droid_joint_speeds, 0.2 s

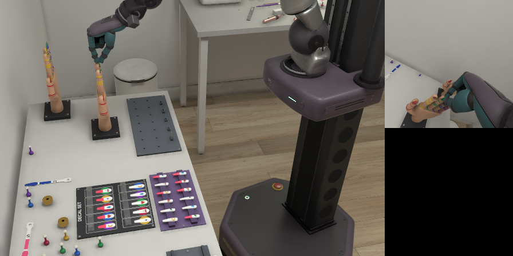R joints 14 27 -7 94 -10 13 15, 630 -208 1019, 15 -10 -98, 89 -42 18, 0, tips 15 42 124, 16 53 126, 7 45 63, -10 43 56, -22 41 51. Torso joints 654. Base. Camera 922 966 1629, -37 -72 -58, -90 44 1

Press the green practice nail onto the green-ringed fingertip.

[0.00, 0.00, 0.00, 0.00, 0.00, 0.00, 0.00, 1.00, -0.002, -0.005, 0.001, -0.001, 0.005, 0.005, 0.000, 0.000, 0.000, 0.000, 0.000, 0.000, 0.000, 0.000, 0.000, 0.001, 0.000, 0.000, 0.00]
